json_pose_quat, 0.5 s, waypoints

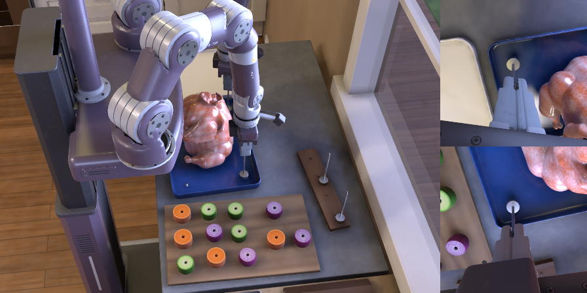R 320 16 932, 1 0 -100, 0 100 0, 4. L 308 283 932, 1 1 -100, -30 -96 -1, 4. Base. Camera 120 -1040 2195, 8 65 -76, 99 -12 0
{"right": {"position": [0.320, 0.016, 0.932], "rotation": [0.003, 0.002, 1.000, 0.001], "gripper": 0.004}, "left": {"position": [0.308, 0.283, 0.932], "rotation": [0.005, -0.989, 0.150, -0.003], "gripper": 0.004}, "base": [0.000, 0.000, 0.000]}

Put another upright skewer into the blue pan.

{"right": {"position": [0.320, 0.017, 0.932], "rotation": [0.003, 0.006, 1.000, 0.000], "gripper": 0.000}, "left": {"position": [0.308, 0.283, 0.929], "rotation": [-0.002, -0.989, 0.150, -0.004], "gripper": 0.000}}
